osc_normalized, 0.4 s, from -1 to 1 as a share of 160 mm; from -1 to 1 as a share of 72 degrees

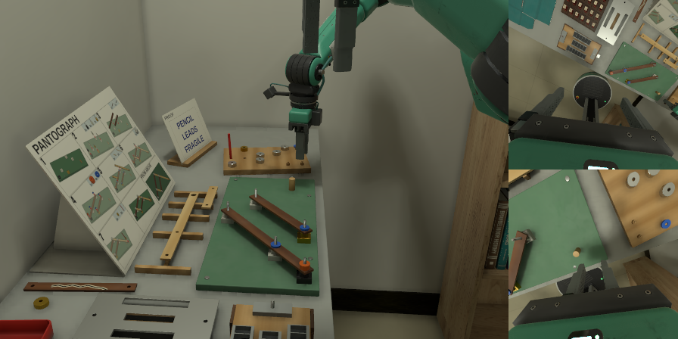R 349 -453 885, 0 0 -100, -49 -87 0, 31. L 493 73 1237, 0 0 -100, 0 -100 0, 110. Base. Camera 723 698 1361, -20 -90 -40, -98 21 0

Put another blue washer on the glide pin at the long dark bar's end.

[-0.159, -0.581, 0.004, -0.006, -0.002, -0.057, 0.44, 0.000, 0.000, 0.000, 0.000, 0.000, 0.000, -1.00, 0.000, 0.000, 0.000]
